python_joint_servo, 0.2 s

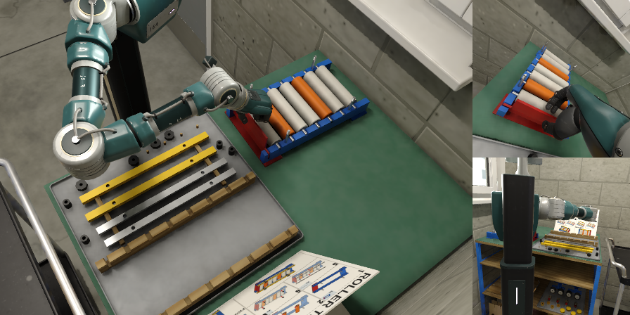R joints 78 55 -81 124 78 -56 11, 447 -42 98, -1 3 -100, 52 86 2, 22, tips 15 28 125, 24 65 125, 7 65 125, -10 41 64, -22 40 58. Torso joints 635. Base. Camera 746 -657 1013, -25 45 -86, 83 55 5
arm.servo_j([1.364, 0.954, -1.406, 2.160, 1.363, -0.977, 0.201])
arm.gripper.move(0.022)
arm.move_thumb(0.015, 0.028, 0.125)
arm.move_index(0.024, 0.065, 0.125)
arm.move_middle(0.007, 0.065, 0.125)
arm.move_ring(-0.010, 0.041, 0.064)
arm.move_little(-0.022, 0.040, 0.058)
torso.move(0.635)
base.move(0.000, 0.000, 0.000)

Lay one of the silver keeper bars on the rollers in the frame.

arm.servo_j([1.426, 0.953, -1.386, 2.163, 1.429, -1.016, 0.204])
arm.move_middle(0.007, 0.066, 0.126)
arm.move_ring(-0.010, 0.041, 0.065)
arm.move_little(-0.021, 0.040, 0.059)
torso.move(0.637)
